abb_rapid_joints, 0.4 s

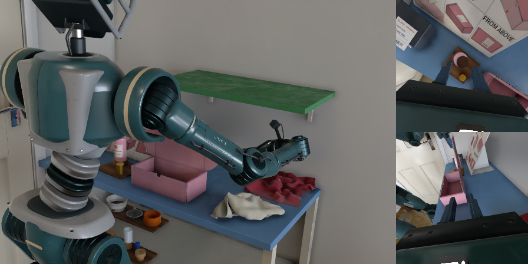R joints 44 33 -23 50 110 -94 -93, 547 -238 189, 2 94 -33, 100 -2 1, 28. L joints 44 45 -37 102 45 -100 53, 523 309 205, 32 12 -94, 35 -94 0, 47. Torso joints 440. Base. Camera -759 -839 726, 81 49 -31, 53 -85 5
T_ROB_R: MoveAbsJ [43.7,33.1,-22.6,50.4,109.8,-94.1,-92.8], vmax, fine, tool0;
T_ROB_R: g_MoveTo 28.4;
T_ROB_L: MoveAbsJ [44.1,45.2,-36.7,102.3,44.8,-99.5,52.7], vmax, fine, tool0;
T_ROB_L: g_MoveTo 46.6;
Set_torso [439.6];
Set_base [0.0,0.0,0.0];

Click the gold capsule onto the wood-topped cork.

T_ROB_R: MoveAbsJ [43.6,33.1,-22.6,50.5,109.9,-94.1,-92.8], vmax, fine, tool0;
T_ROB_L: MoveAbsJ [36.8,42.3,-38.7,105.7,40.5,-100.6,66.5], vmax, fine, tool0;
T_ROB_L: g_MoveTo 50.6;
